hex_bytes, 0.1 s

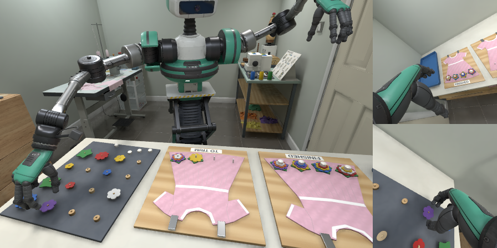R -417 413 382, 0 100 -3, -33 -3 -94, 44, tips 15 18 125, 24 76 126, 6 77 125, -10 40 66, -21 39 59. L 462 43 702, 0 100 0, -13 0 99, 96, tips 15 12 123, 21 -106 124, 4 -106 125, -13 -107 122, -28 -104 102. Base. Camera 1264, -1 45 89, 100 3 0

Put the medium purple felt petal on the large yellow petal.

80F81A85D8008008008BF800800800800800800800800800800800800800800800800800800800800800000800800800800800800800800800800800800800800800800800800
